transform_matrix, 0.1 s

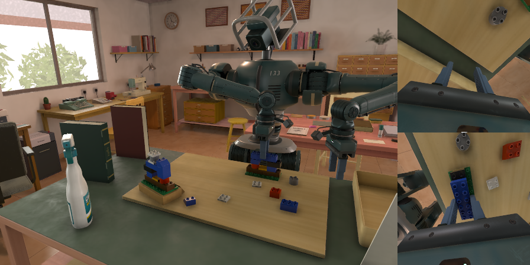R 313 77 101, 0 0 -100, 100 0 0, 30. L 340 321 86, 0 0 -100, -93 -37 0, 50. Base. Camera 1236 281 474, -85 -44 -29, -46 89 -3
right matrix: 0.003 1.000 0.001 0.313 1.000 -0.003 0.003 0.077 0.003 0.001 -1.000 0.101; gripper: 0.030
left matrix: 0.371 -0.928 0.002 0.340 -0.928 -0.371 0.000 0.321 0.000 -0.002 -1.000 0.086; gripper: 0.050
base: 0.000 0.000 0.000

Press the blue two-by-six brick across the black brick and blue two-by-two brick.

right matrix: 0.003 1.000 -0.001 0.313 1.000 -0.003 0.001 0.077 0.001 -0.001 -1.000 0.086; gripper: 0.000
left matrix: 0.371 -0.928 0.001 0.341 -0.928 -0.371 0.000 0.322 0.000 0.000 -1.000 0.086
